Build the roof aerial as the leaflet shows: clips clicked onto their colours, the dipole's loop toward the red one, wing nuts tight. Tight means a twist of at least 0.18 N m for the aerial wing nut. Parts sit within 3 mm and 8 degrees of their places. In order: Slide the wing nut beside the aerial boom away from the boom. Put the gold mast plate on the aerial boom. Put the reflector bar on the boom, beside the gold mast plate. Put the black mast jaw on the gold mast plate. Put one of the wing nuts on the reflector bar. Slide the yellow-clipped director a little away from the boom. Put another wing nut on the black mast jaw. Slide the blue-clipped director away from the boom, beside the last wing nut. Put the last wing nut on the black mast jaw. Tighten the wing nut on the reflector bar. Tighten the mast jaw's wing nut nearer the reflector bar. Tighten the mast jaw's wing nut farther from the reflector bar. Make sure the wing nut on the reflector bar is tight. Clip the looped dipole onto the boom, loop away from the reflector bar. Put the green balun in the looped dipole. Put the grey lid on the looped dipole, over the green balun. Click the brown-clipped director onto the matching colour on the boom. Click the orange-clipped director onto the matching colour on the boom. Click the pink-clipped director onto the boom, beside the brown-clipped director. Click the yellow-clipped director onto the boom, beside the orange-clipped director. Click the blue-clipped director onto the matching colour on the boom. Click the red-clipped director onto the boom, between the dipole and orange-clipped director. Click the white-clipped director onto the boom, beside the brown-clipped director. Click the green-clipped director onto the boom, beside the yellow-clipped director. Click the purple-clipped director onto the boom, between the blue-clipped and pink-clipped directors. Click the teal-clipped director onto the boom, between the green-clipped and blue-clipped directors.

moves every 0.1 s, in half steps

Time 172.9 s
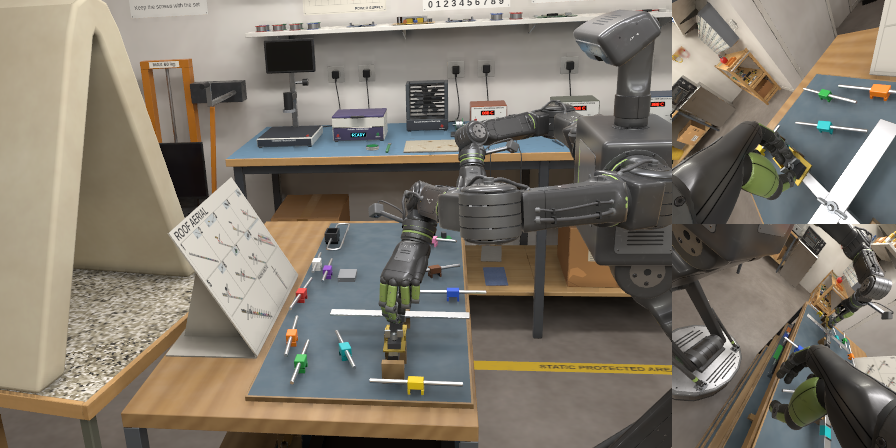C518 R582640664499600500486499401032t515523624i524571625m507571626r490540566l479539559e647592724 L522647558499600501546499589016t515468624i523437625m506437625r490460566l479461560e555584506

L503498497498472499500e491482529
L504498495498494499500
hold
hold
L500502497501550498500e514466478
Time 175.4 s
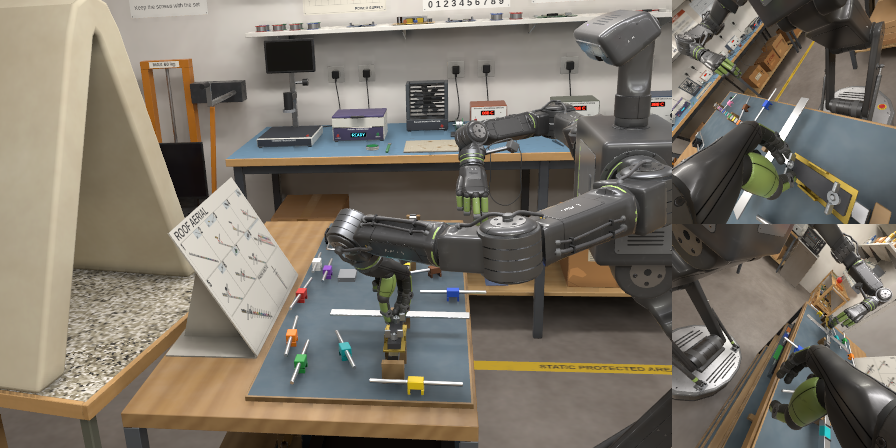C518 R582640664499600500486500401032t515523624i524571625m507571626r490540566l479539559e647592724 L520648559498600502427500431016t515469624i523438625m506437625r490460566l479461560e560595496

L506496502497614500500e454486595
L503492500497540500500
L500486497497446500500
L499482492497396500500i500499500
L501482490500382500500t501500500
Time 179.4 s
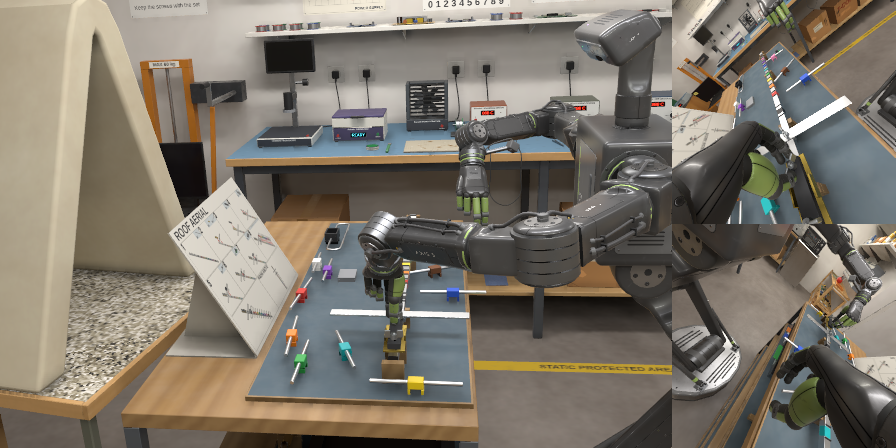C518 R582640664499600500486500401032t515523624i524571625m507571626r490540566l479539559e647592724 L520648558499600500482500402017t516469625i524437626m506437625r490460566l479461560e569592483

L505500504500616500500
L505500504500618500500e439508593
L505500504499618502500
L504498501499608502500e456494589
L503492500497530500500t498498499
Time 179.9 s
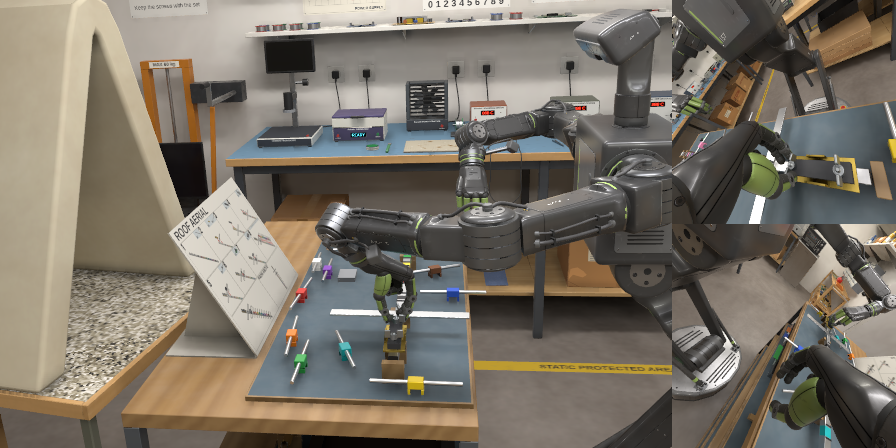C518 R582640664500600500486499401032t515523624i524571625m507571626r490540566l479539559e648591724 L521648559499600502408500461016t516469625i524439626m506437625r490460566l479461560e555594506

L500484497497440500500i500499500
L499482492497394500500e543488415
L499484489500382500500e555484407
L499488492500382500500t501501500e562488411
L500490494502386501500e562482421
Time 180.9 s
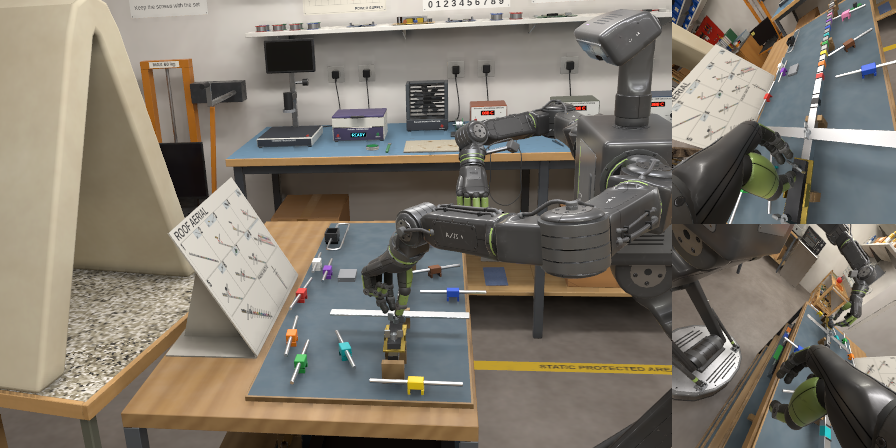C518 R582640664499600500486499401032t515523624i524571625m507571626r490540566l479539559e647591724 L520644557499600500557500418016t515469624i524438626m506437625r490460566l479461560e577586476

L504498498500428500500
L505500497500426500500
L504498498502422501500
L503496500502418501500
L503496500500410500500
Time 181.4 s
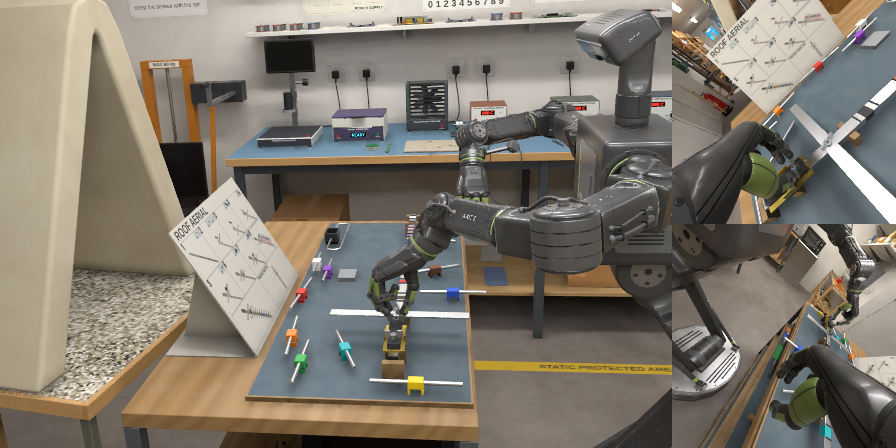C518 R582640664499600500486500401032t515523624i524571625m507571626r490540566l479539559e647592724 L521644557500600500597500477016t515469624i524437626m506437625r490460566l479461560e575585478

L504498498500398500500e442492563
L503500500500388500500
L504504501500384500500
L506510502498382499500e437500602
L507518504500382497500e447472605
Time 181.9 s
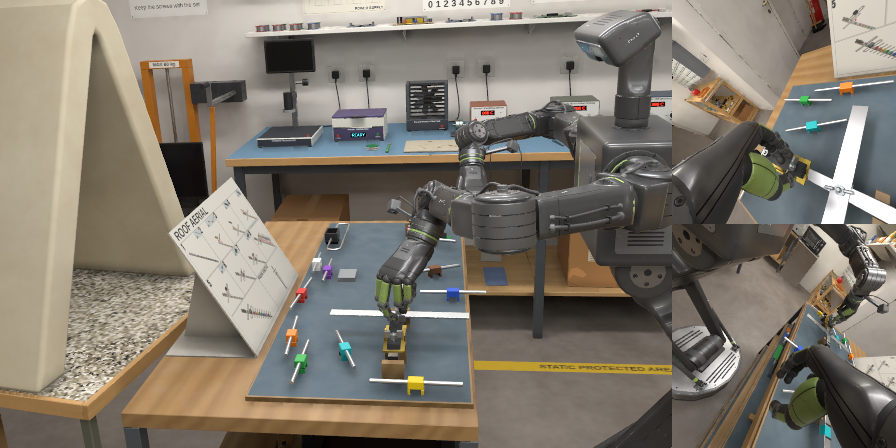C518 R582640664499600500486500401032t515523624i524571625m507571626r490540566l479539559e647592724 L521646557500600502568499573016t515469624i524438626m506437625r490460566l479461560e558585499

L506514502498404499500e465458589
L504504498497450500500e485470548
hold
L503498497501498498500
hold
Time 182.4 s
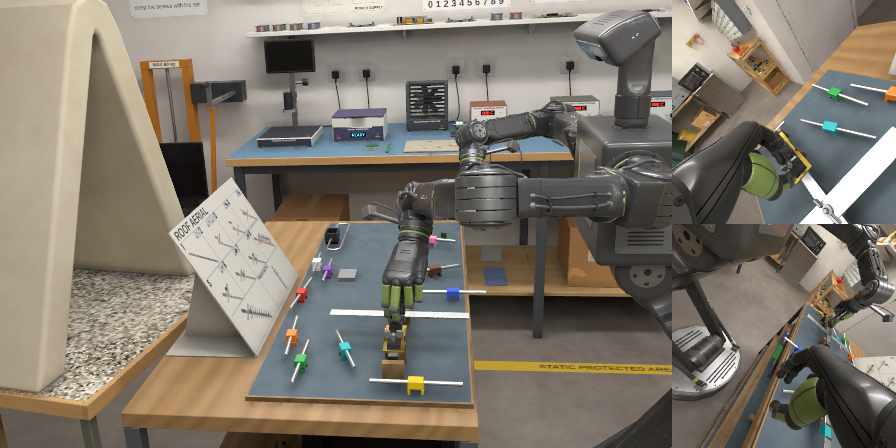C518 R582640664499600500486499401032t515523624i524571625m507571626r490540566l479539559e648592724 L522647558499600501540499592016t515469624i524438626m506437625r490460566l479461560e554579510

hold
hold
L498500496500548500500
L497500492502598501500
L499498489502618501500e548488406
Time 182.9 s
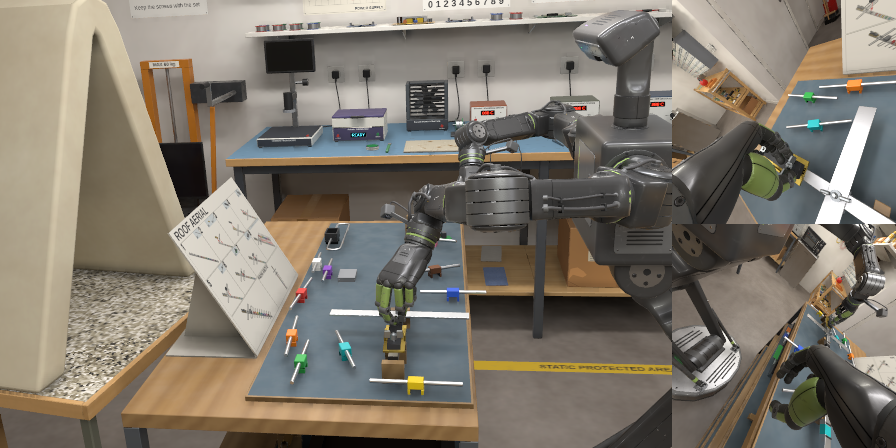C518 R582640664499600499486499401032t515523624i524571625m507571626r490540566l479539559e648592724 L521648557500600501577499564016t515469624i524437626m506437625r490460566l479461560e557579503

L499498492502618501500e558490404
L500498497502618501500
L498498499500614500500e565506416
L498498499500600503500e554498441
L500498500502586501500t499499500i500502499
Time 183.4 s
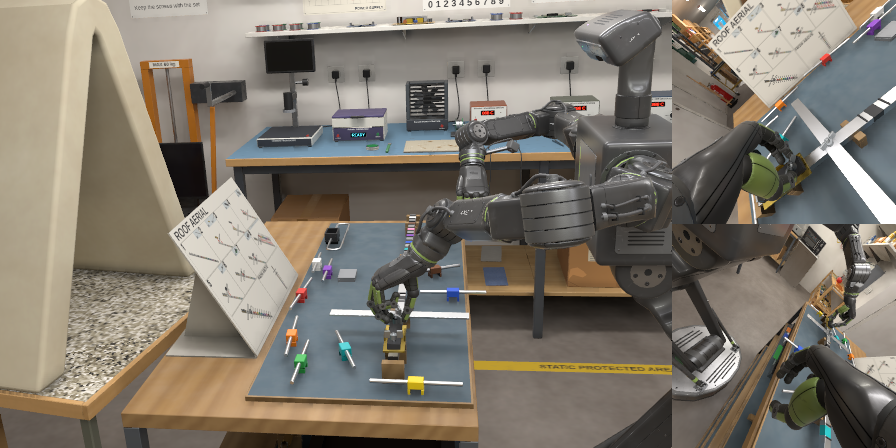C518 R582640664499600500485499401032t515523624i524571625m507571626r490540566l479539559e647592724 L520648556500600500595500469017t516469624i524436626m506437625r490460566l479461560e572578481

L500498500502580501500e529494473
L498498499502572501500t499499501
L498498499502564501500
L499498502503560500500
L499498502500562500500t499499500i500502500e497532497
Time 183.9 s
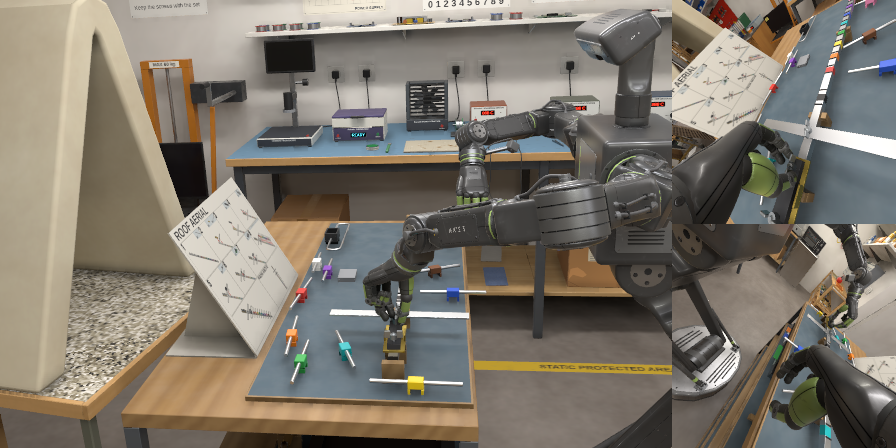C518 R582640664499600500486499401032t515523624i524571625m507571626r490540566l479539559e647591724 L519648557500600500558500419017t515470625i524437625m506437625r490460566l479461560e576577478

L499498502500566500500t499499499e489560501
L500498500502572501500e482568508
Re499498502 L500498500502576501500i499502499e477560520
L502500501500588500500t498498499e463558539
L503498503500606500500
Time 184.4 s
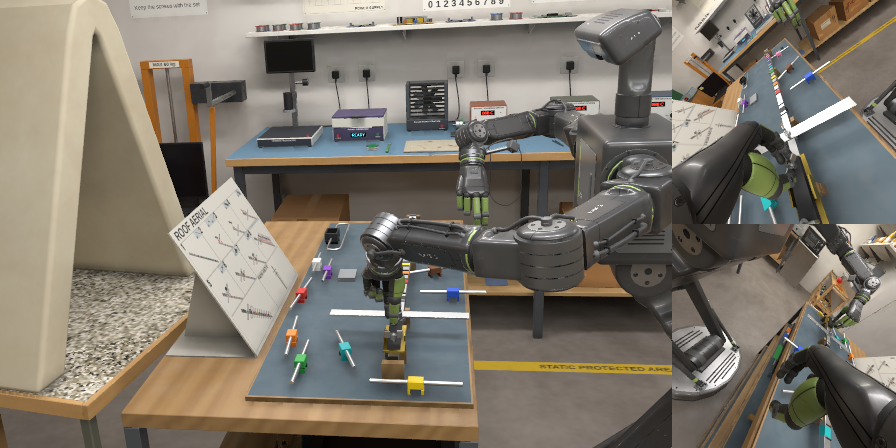C518 R582640664499600500486500401032t515523624i524571625m507571626r490540566l479539559e647591724 L519648557499600500498500400016t516469624i523438625m506437625r490460566l479461560e570593482

L503498505500616500500i500501500
L503498505499620502500e435504595
L505498504499620502500e441490600
Re500506500 L506498502497616500500
L504492501497550500500e480490544
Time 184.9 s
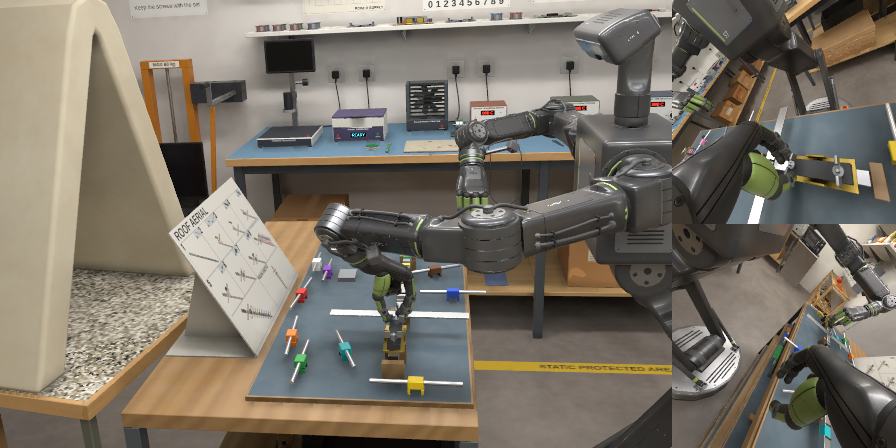C518 R582640664499600500486500401032t515523624i524571625m507571626r490540566l479539559e648591724 L520648559500600502408500460016t515469624i523439625m506437625r490460566l479461560e555595506

Re500506500 L501486498497454500500e515492468
L499480492497398500500i500499500e540494418
L499484489498384499500
L499484492500382500500t501500500
L500492494500384500500t501501500
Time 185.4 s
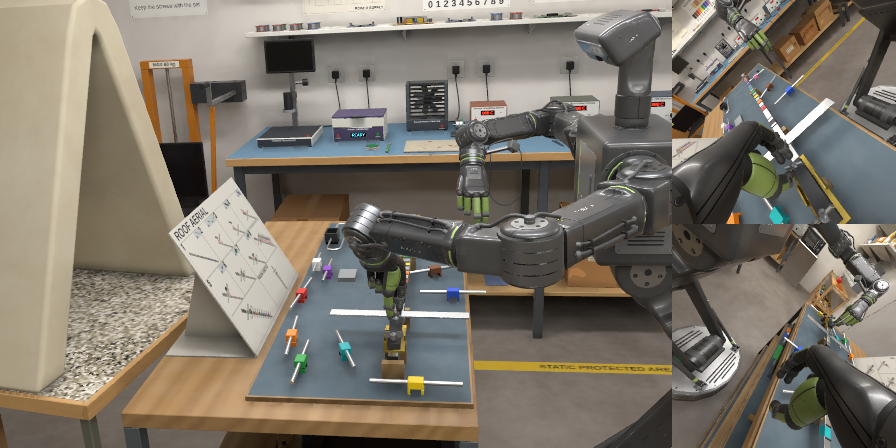C518 R582640664499600500485500401032t515523624i524571625m507571626r490540566l479539559e648592724 L520644557500600500478500402015t514468624i523438625m506437625r490460566l479461560e566593488

L501496496502394501500e558482434
L503498497500408503500
L504498498502418501500
L504498498502422501500
L503498497500426500500
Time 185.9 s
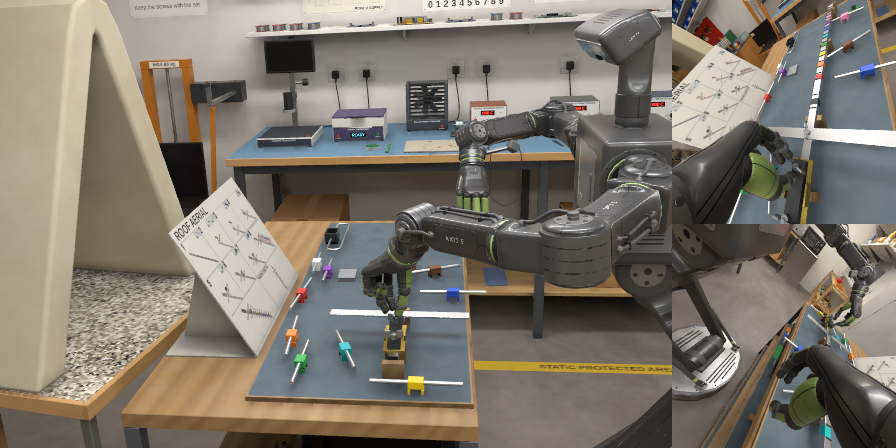C518 R582640664499600500486499401032t515523624i524571625m507571626r490540566l479539559e647591724 L520644557499600500557501417016t515469624i523438625m506437625r490460566l479461560e577589476

L504498498500426500500
L504498498500424500500
L504498498502420501500
L503498500502416501500
L504498501500406500500
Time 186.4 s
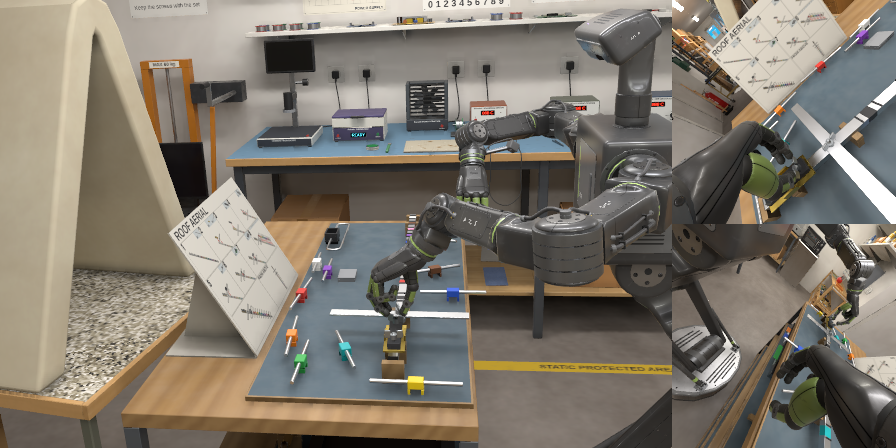C518 R582640664499600500486500401032t515523624i524571625m507571626r490540566l479539559e647591724 L520644556500600501598501478016t515469624i523438625m506437625r490460566l479461560e575589477

L504498501500392500500e435496571
L504500501500384500500
L504504501498380499500
Re500502500 L507512504497380497500e436492603
L507518504497382497500e446456607
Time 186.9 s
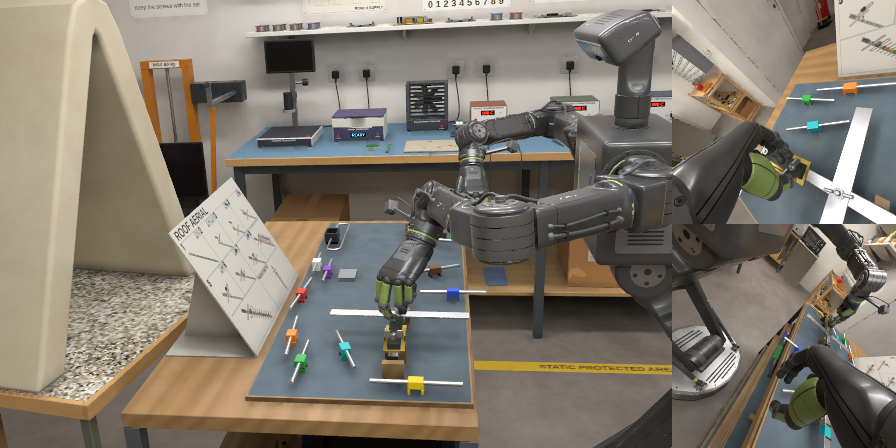C518 R582640664499600500486500401032t515523624i524571625m507571626r490540566l479539559e647592724 L521646557499600502565499576016t515469624i523438625m506437625r490460566l479461560e558589499

L504512498497442500500e476436561
L501504496498538499500
L502502491500598497500
L501498490500616500500
L498498493500618500500e561498410
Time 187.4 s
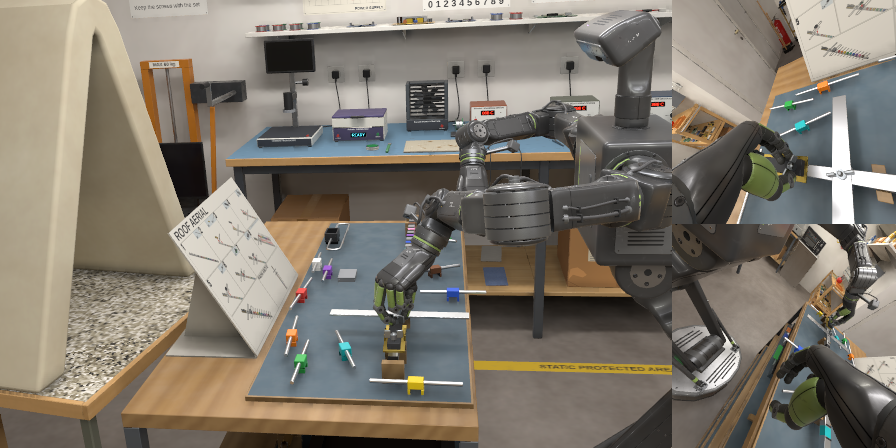C518 R582640664499600500486500401032t515523624i524571625m507571626r490540566l479539559e648592724 L521648556500600501594500533016t515469624i523438625m506437625r490460566l479461560e562581494

L497498497500616500500
L497498500500606500500t500499500
L497498500502594501500e548500452
L498498499502584501500
L498498499502576501500i501500500
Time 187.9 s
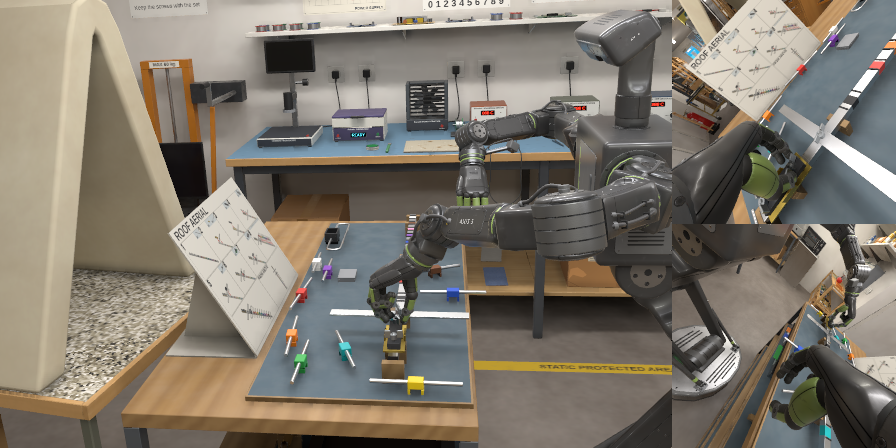C518 R582640664499600500485499401032t515523624i524571625m507571626r490540566l479539559e647592724 L520648556500600500584500446017t516469624i523437625m506437625r490460566l479461560e576580478

L498498499500568500500i501501500
L497498500500564500500t499499500
L499498502502564501500
L499498502502568501500e492536503
L500498500500572500500e484554510
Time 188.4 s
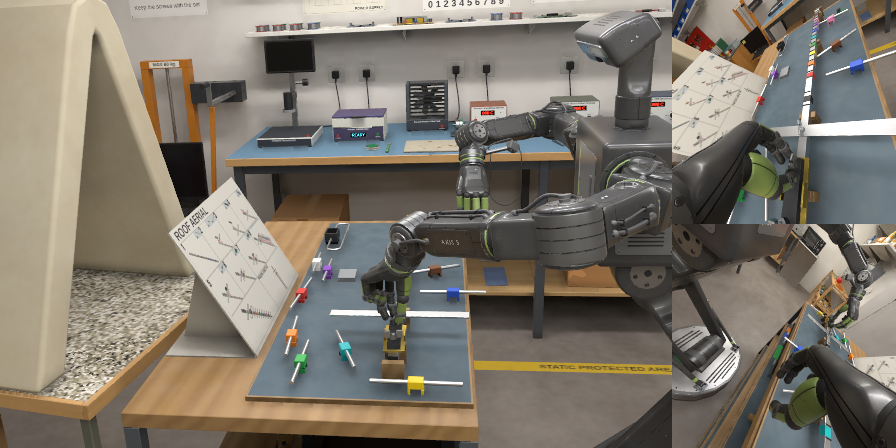C518 R582640664499600500485499401032t515523624i524571625m507571626r490540566l479539559e647592724 L519648557499600500537500407017t516470624i524438625m506437625r490460566l479461560e576584477

L502498501500576500500t498498500i499501500
L502498501500586500500
L502500504500600500500
L503500505500612500500
L505498504498618499500e434506594
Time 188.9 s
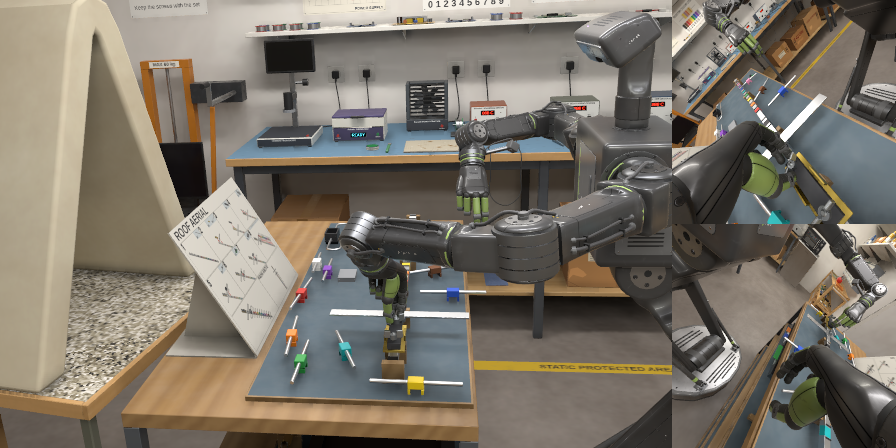C518 R582640664499600500486500401032t515523624i524571625m507571626r490540566l479539559e647592724 L519648558499600501460500408016t515469625i523437626m506437625r490460566l479461560e564593490

Re500496500 L506498502498620499500
L506498502497620500500
L504496501497566500500
L503490497498472499500
L501482493499406502500
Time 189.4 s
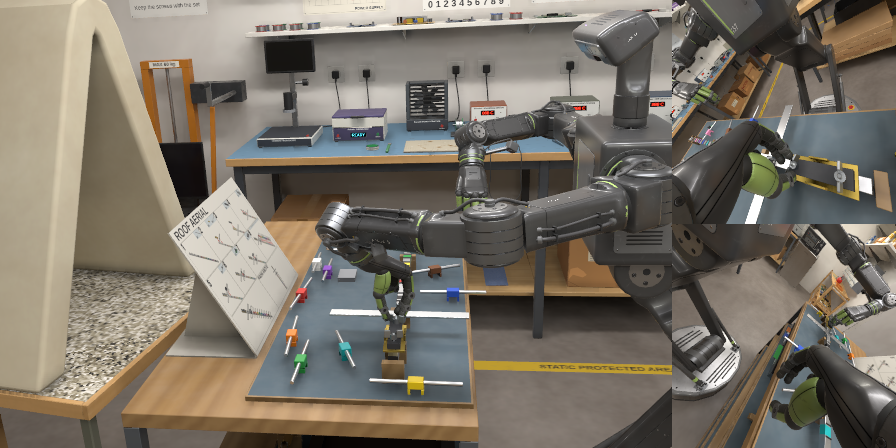C518 R582640664500600499486499401032t515523624i524571625m507571626r490540566l479539559e648592724 L520647559499600501420500440015t514468625i523438625m506437625r490460566l479461560e556592504

L501482490499384502500i500499500e552490405
L499484492500380500500t501500500e559482408
L500490494501384498500t501501500e563486417
L501494496502392501500e558480434
L503498497502406501500
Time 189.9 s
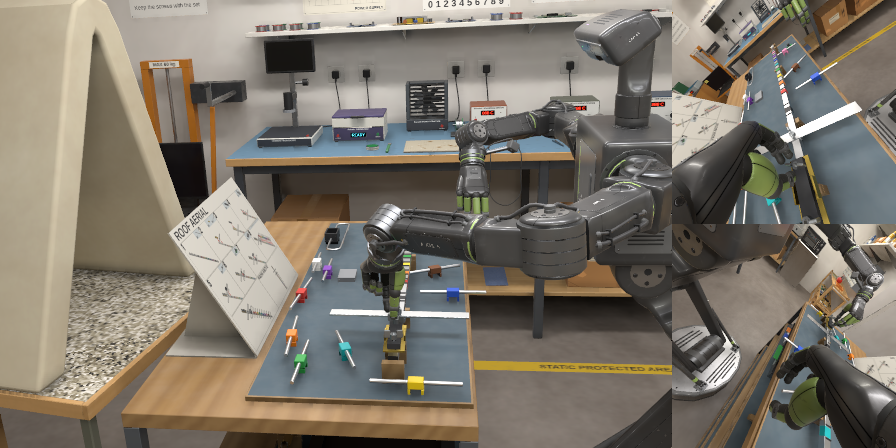C518 R582640664499600500486500401032t515523624i524571625m507571626r490540566l479539559e648592724 L519644557500600499504500400016t515469625i523437626m506437625r490460566l479461560e571588481

L504496498502418501500e539472465
L504498498502424501500
L504498498502428501500
L504498498500430500500
L504498498500430500500
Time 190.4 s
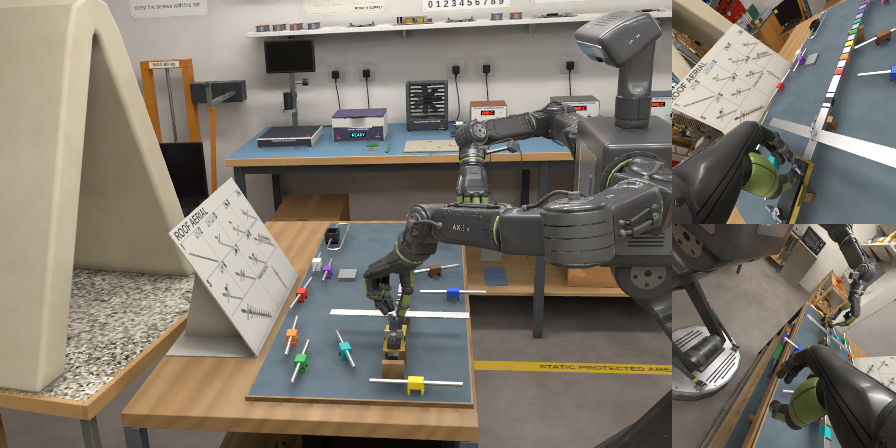C518 R582640664499600500485499401032t515523624i524571625m507571626r490540566l479539559e647592724 L520644557500600500573500431016t515469625i523437626m506437625r490460566l479461560e578583476

L504498498500426500500
L503496497502422501500
L501496498502416501500
L503498500500404500500
L504500501500392500500
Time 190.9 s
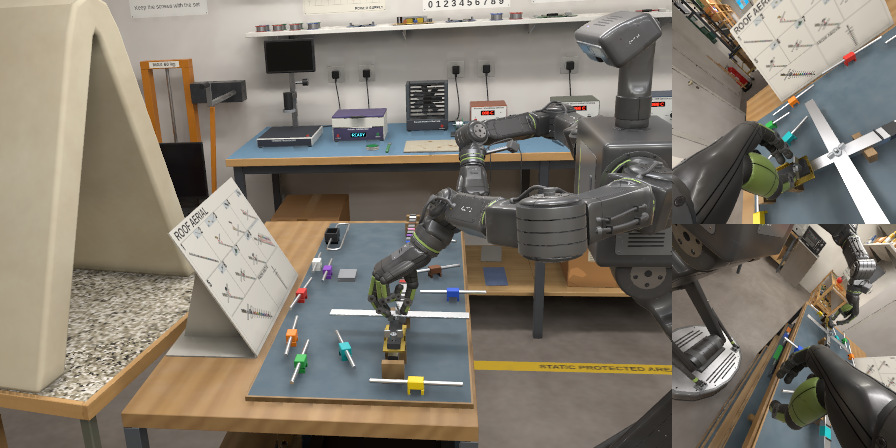C518 R582640664499600500486500401032t515523624i524571625m507571626r490540566l479539559e647592724 L520644556500600501600501495017t515469625i523437626m506437625r490460566l479461560e571582482

L506504502500386500500
L506506502498382499500e433502598
L506512502498380499500e440494604
L506516502498386499500e454474601
L507512501498426499500e475472568
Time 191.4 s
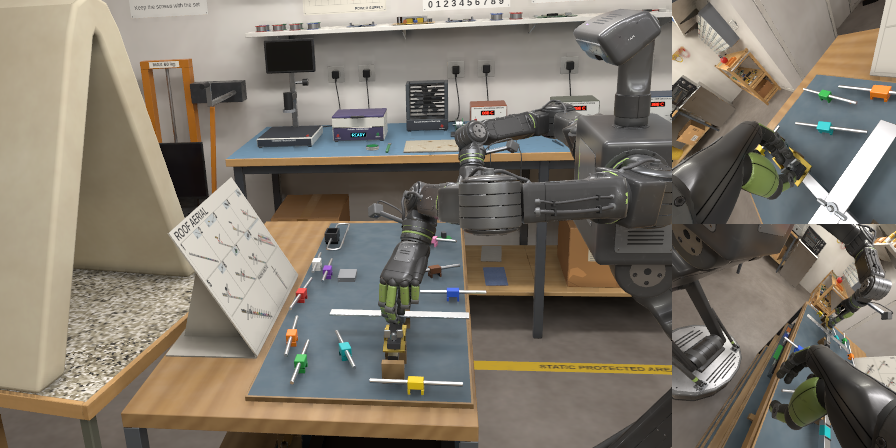C518 R582640664499600500486499401032t515523624i524571625m507571626r490540566l479539559e647591724 L521647558498600501545500589017t515469625i523437626m506437625r490460566l479461560e555581507

L504502498498472499500e492484527
hold
hold
hold
hold
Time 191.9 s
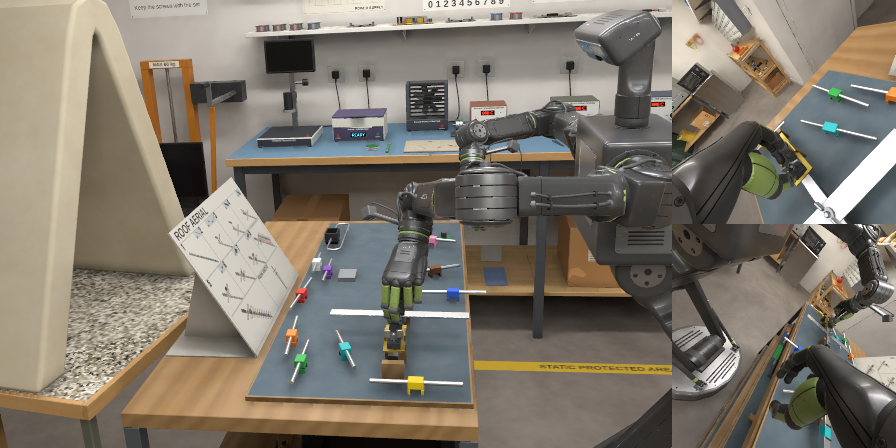C518 R582640664499600500486499401032t515523624i524571625m507571626r490540566l479539559e648592724 L522647557499600501540500591017t515469625i523437626m506437625r490460566l479461560e554579510

L500500500500548500500
L498502499500598500500e529486437
L500500494500616500500
L500498494500618500500e555496404
L498500496500620500500
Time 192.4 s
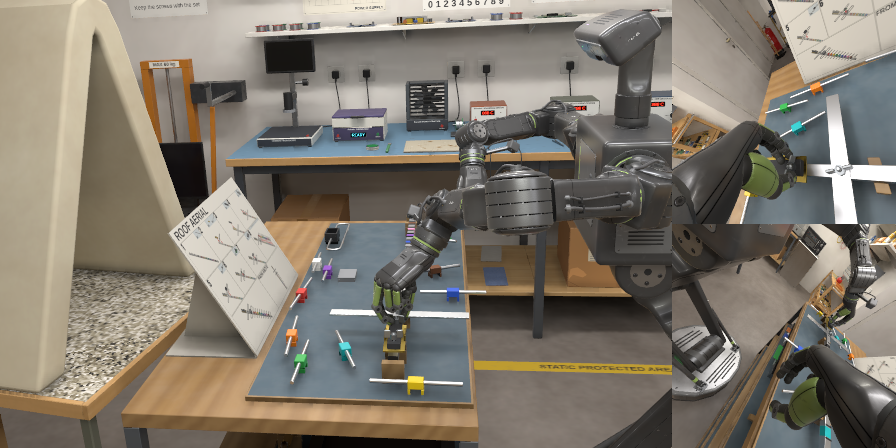C518 R582640664499600500486499401032t515523624i524571625m507571626r490540566l479539559e648592724 L521648557500600500597500525017t515469625i523437626m506437625r490460566l479461560e563577494

L498498499500616500500e567504412
L498498499502602501500i500501500e557498435
L498498499503586500500e541490459
L500498500503578500500
L500498500502570501500i501502499
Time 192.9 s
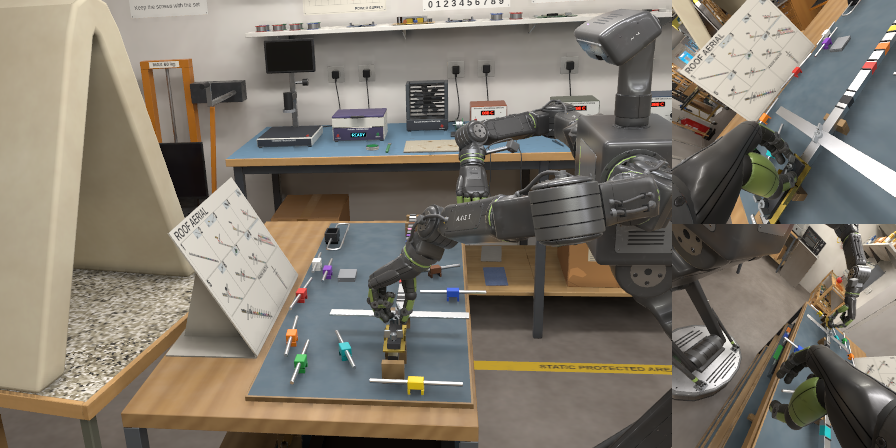C518 R582640664499600500485499401032t515523624i524571625m507571626r490540566l479539559e647592724 L520648557500600500582500442017t516469625i523437626m506437625r490460566l479461560e575576479

L500498500502564501500t499499499
L498498499502560501500
L497496500502560501500e497532497
L499496502500564500500e491560498
L502498501500572500500t498498500i499501500e485568505
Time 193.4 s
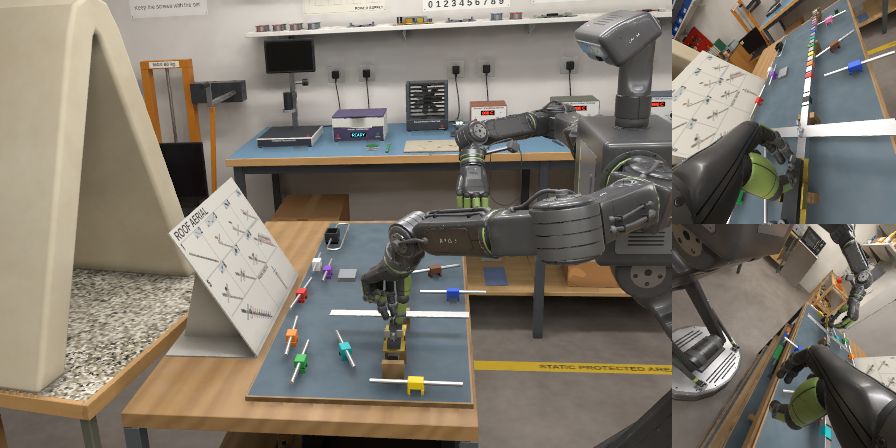C518 R582640664499600500485499401032t515523624i524571625m507571626r490540566l479539559e647592724 L519648558500600500536500407017t516470624i524438625m506437625r490460566l479461560e575582478

Re500498500 L502498501502576501500t499496499m500502499e476562519
L502500501500588500500t500491498i499504499m500505498r500500498l500500498e464558538
L500498503500606500500t500488496i499505498m499506497r500500497l501500497
L503500505500616500500t500491498m500504499
L505498507499620502500t499495499i500503499m500501500r500500497l501499497e437508593
